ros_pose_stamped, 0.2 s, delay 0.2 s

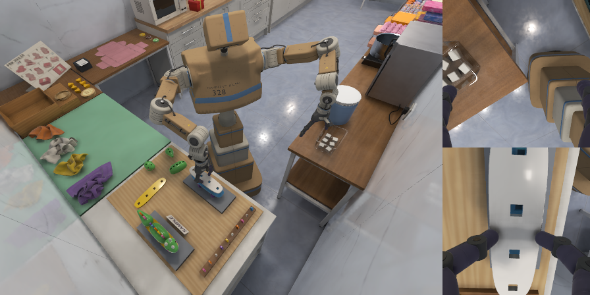R 466 -261 954, 0 0 -100, -54 84 0, 39, tips 0 -27 145, 0 28 146. L 431 359 1041, 0 0 -100, 0 -100 0, 126, tips 0 75 146, 0 -74 147. Base. Camera 1041 -280 1915, -60 13 -79, 28 96 -7
right_pose: {position: {x: 0.4662, y: -0.2612, z: 0.9541}, orientation: {x: 0.282, y: -0.959, z: 0.000, w: 0.001}}
right_gripper: {position: 0.0392}
right_thumb: {thumb_x: 0.0000, thumb_y: -0.0273, thumb_z: 0.1446}
right_index: {index_x: 0.0000, index_y: 0.0285, index_z: 0.1459}
left_pose: {position: {x: 0.4311, y: 0.3592, z: 1.0413}, orientation: {x: 1.000, y: 0.000, z: -0.001, w: 0.001}}
left_gripper: {position: 0.1261}
left_thumb: {thumb_x: 0.0000, thumb_y: 0.0746, thumb_z: 0.1460}
left_index: {index_x: 0.0000, index_y: -0.0741, index_z: 0.1465}
base: {forward: 0.0000, left: 0.0000, turn_left: 0.000}

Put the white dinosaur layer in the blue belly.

right_pose: {position: {x: 0.4669, y: -0.2586, z: 0.9471}, orientation: {x: 0.287, y: -0.958, z: -0.003, w: -0.004}}
right_gripper: {position: 0.0246}
right_thumb: {thumb_x: 0.0000, thumb_y: -0.0016, thumb_z: 0.1346}
right_index: {index_x: 0.0000, index_y: -0.0089, index_z: 0.1297}
left_pose: {position: {x: 0.4310, y: 0.3591, z: 1.0415}, orientation: {x: 1.000, y: 0.000, z: -0.002, w: 0.001}}
base: {forward: 0.0001, left: 0.0001, turn_left: 0.000}
